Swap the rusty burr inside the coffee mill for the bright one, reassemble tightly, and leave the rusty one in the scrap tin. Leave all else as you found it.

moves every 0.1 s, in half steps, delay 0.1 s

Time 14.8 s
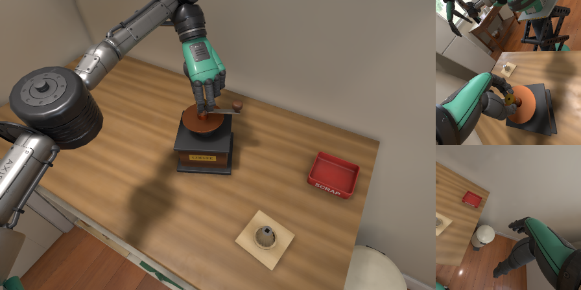C551 R557571253500600501570500572096t515488623i521606624m504606625r487607622l472604602e572565166 L484601368500600500460500591023t515472624i524434625m506434626r490460566l479461560e436561322

L499500501500438500500t502481494i498509498m500509497
L499500499500412497500t502482494i498510497m500509497r500500497l501500497
L499500499500396497500t502479493i498512497m500511496r500500497
L499502499501388499500t502477492i498513496m499512496l500500498e362504481
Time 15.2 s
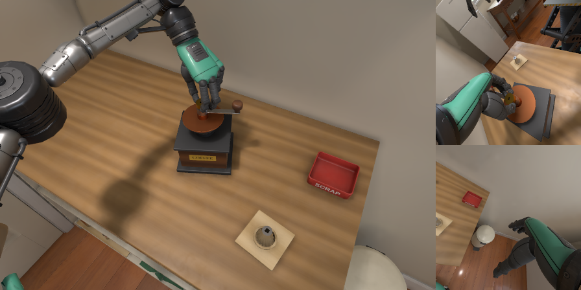C551 R557571253500600501570500572096t515488623i521606624m504606625r487607622l472604602e572564166 L484601368499600500428499570020t515469624i524435625m506434625r490460563l479461557e418560324

L500502500501386499500t503475491i498514496m499512495r500500497l500500498
L500502500501388499500l500500498
L500502500500390497500r500499497l500499498
L500502500500394497500e454500478
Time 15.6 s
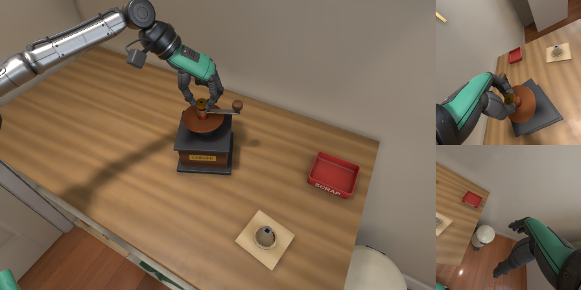C551 R557571252500600501570500572096t515488623i521606624m504606625r487607622l472604602e572564166 L483600368499600500401499489019t515469624i524435625m505435625r491460559l479461553e391561318

L500504500500396500500
L501502501500396500500r499499498l500499499
L501502501500394500500
L501502501500390500500e540466511
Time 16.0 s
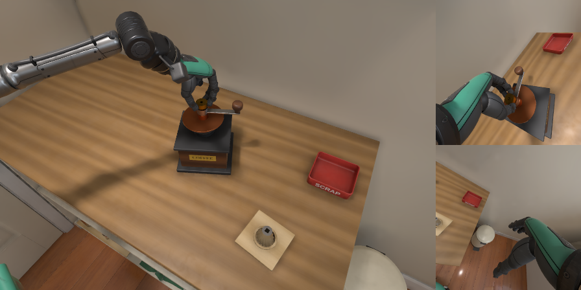C551 R557571253500600501570499572096t515488623i521606624m504606625r487607622l472604602e572565166 L484600368500600500427500432019t515470624i524436625m505435624r490459557l479460552e388560316

L500502503500388503500t503475490m500511496r500498499l500499499
L500502503500386503500
L500502503500384503500e598454514
L500500503501384501500
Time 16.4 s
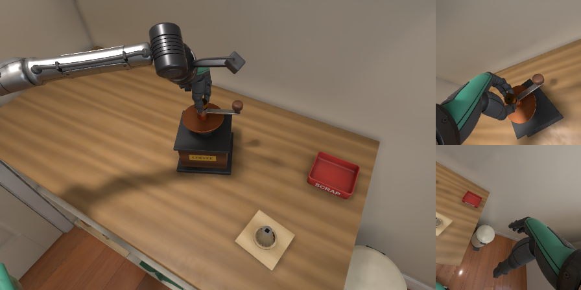C551 R557571253500600501570499572096t515488623i521606624m504606625r487607622l472604602e572564166 L484600368501600500495500400019t516470624i524436625m505435625r490457556l478458551e399553319

L500500503500386503500
L500500503499386501500e612488502
L500500503499386501500
L499500501499386501500e607508493
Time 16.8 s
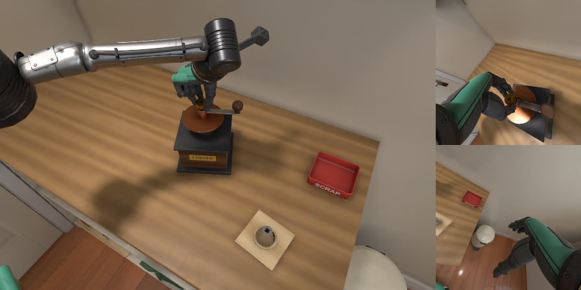C551 R557571253500600501570499572096t515488623i521606624m504606625r487607622l472604602e572564166 L484600368501600500568500427019t515470624i524436625m505436625r490457556l478458551e420548321

L499502501497386503500e610500478
L499502501499400501500
L499500499500422500500
L499500499499452499500
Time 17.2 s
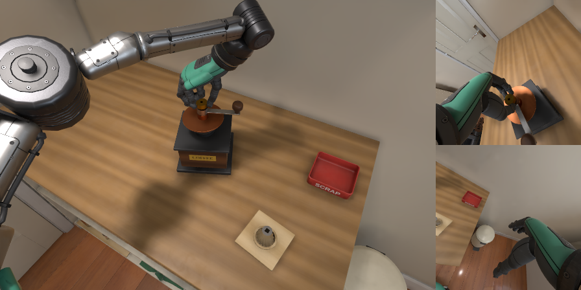C551 R557571253500600501570500572096t515488623i521606624m504606625r487607622l472604602e572564165 L484601368499600501600501502019t514470624i524437625m505436625r490457556l478458551e445547316

L500498500499478499500
hold
hold
Lt502481494i499509497m500507497e507494496
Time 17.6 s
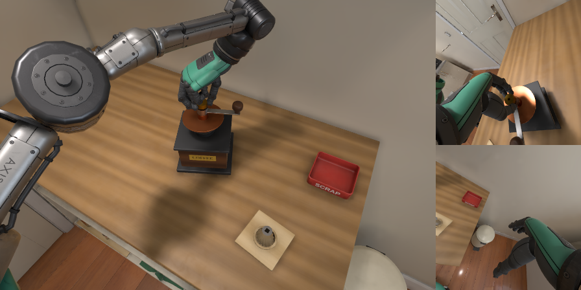C551 R557571253500600501570500572096t515488623i521606624m504606625r487607622l472604602e572564165 L484601368500600501599500517019t514470624i524437625m505436625r490457556l478458551e448547315

L500500500499502499500t501494498i500502499m500502499
Lt500501500i500499500m500499500
L500500500499506499500t500501500i500499500m500499500
L500500500499524501500t500502500i500498500m500498500
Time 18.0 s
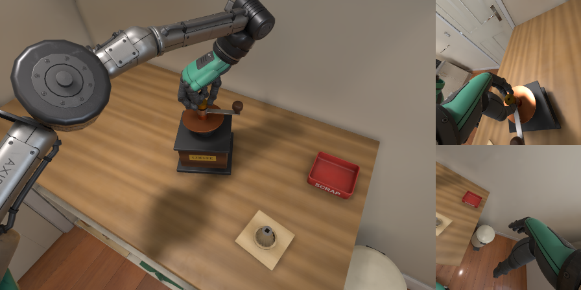C551 R557571253500600501570500572096t515488623i521606624m504606625r487607622l472604602e572564166 L484601368500600501599500516021t514472624i524436625m505435625r490457556l478458551e448546314

L499500499499548501500t500502500i500497500m500498500e458480509
L500498497500578500500t500506500i500494500m500494500r500501502l500501501
L500498497499600499500r500502504l501502503
L499500496500612500500i500496500m501497500r500501503l501503504e396480513
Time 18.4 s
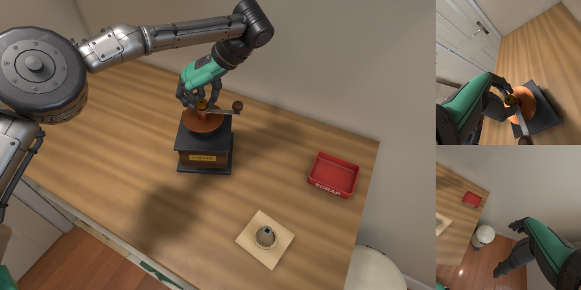C551 R557571253500600501570500572096t515488623i521606624m504606625r487607622l472604602e572564166 L484601368500600500599500484028t514475624i524432625m505432625r490457556l478458551e441542315

L499500496500614500500t501501500m501499500r500501506l501501505e381508519
L500500497499614499500e377534520
L500500500499614499500l500500502e379552516
L499502499500614500500r500500502l500500502
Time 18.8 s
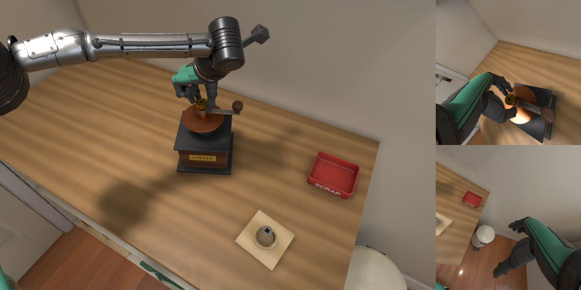C551 R557571253500600501570500572096t515488623i521606624m504606625r487607622l472604602e572564165 L484600368500600500557500418035t515478624i524428625m506428625r490459562l479460556e418542319

L499500499501614499500r500500502
L499500499500616500500l500500502
L497502500500614500500r500500502
L497504500500610500500r500501501
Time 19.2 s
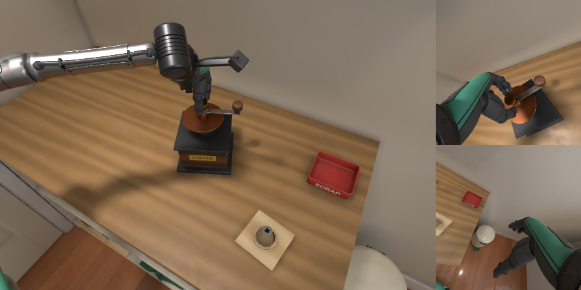C551 R557571253500600501570500572096t515488623i521606624m504606625r487607622l472604602e571564165 L484600368500600500480500402035t515478624i524428625m506428625r490459565l478461558e396553318

L497504500499608499500e462528488
L499502501499604499500
L501500501499602499500
L501500501497602500500
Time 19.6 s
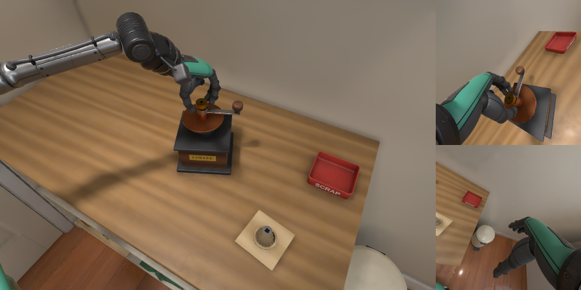C551 R557571253500600501570500572096t515488623i521606624m504606625r487607622l472604602e572564165 L483600368500600501418500443035t515478624i524428625m506428625r490460566l478461559e388559316

L499500501497606500500
L499500501499610499500
L501500501500614500500
L503498500500614500500
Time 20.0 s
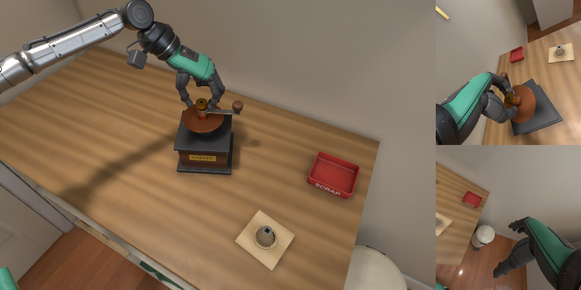C551 R557571253500600501570499572096t515488623i521606624m504606625r487607622l472604602e572564166 L483600368500600500401500514035t515478624i524428625m506428625r490460566l478461559e397560320

L503498500500610500500
L501500501500602500500
L500500500500584503500
L500498497500560503500
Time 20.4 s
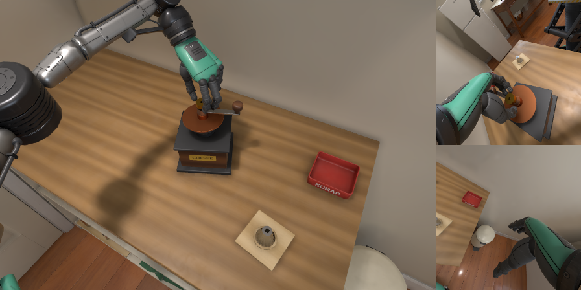C551 R557571253500600501570500572096t515488623i521606624m504606625r487607622l472604602e572564166 L484600369501600500444501583035t515478624i524428625m506428625r490460566l478461559e430561323

L500496497500532503500
hold
L497500500
hold
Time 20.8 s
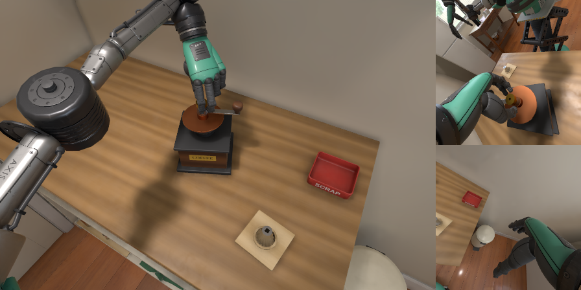C551 R557571253500600501570500572096t515488623i521606624m504606625r487607622l472604602e572564166 L484600368501600499462501593035t515478624i524428625m506428625r490460566l478461559e440561321

L499500501501500501500
hold
hold
hold
